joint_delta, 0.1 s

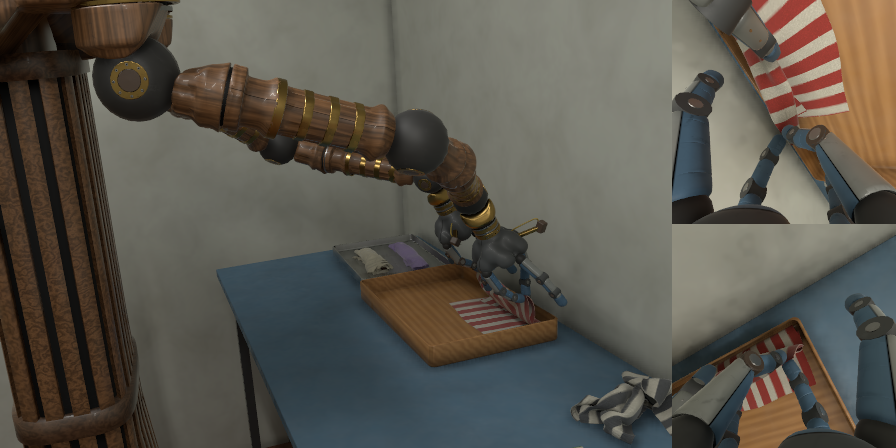R joints 9 74 -110 64 54 -53 -124, 868 32 115, 46 2 -89, -84 -31 -44, 0, tips 0 -8 180, 116 0 177, 0 11 179, -116 0 177. L joints 42 60 -95 78 41 -60 65, 867 250 122, 46 1 -89, -84 -31 -44, 0, tips 0 10 180, 115 0 177, 0 -10 179, -116 0 177. Torso joints 513. Base. Camera 121 -1334 725, 22 94 -26, 97 -25 -8

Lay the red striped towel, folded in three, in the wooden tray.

R502498486513487504523500t500523485i500500500m500469478r500500500 L512489492513483503508500t500478485i500500500m500530478r500500500 B500500500
